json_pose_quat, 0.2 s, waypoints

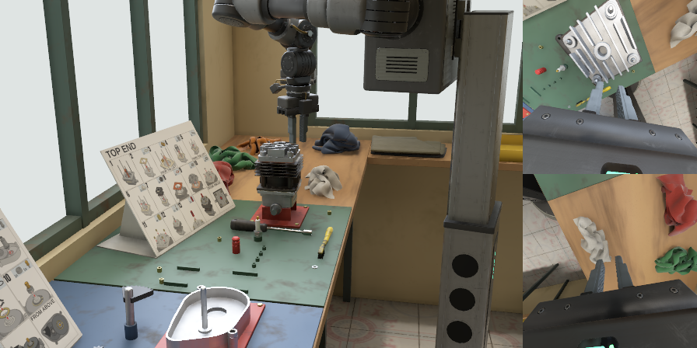R 489 -311 1087, 0 0 -100, 98 18 0, 20. L 366 -3 1051, 1 0 -100, -52 -85 0, 24. Base. Camera -261 1545 1435, 41 -87 -28, -90 -43 -1
{"right": {"position": [0.489, -0.311, 1.087], "rotation": [0.001, 0.642, 0.767, -0.001], "gripper": 0.020}, "left": {"position": [0.366, -0.003, 1.051], "rotation": [0.001, 0.963, -0.270, 0.005], "gripper": 0.024}, "base": [0.000, 0.000, 0.000]}

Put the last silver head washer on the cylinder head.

{"right": {"position": [0.489, -0.310, 1.088]}, "left": {"position": [0.337, 0.048, 1.032], "rotation": [0.000, 0.976, -0.217, 0.000]}}
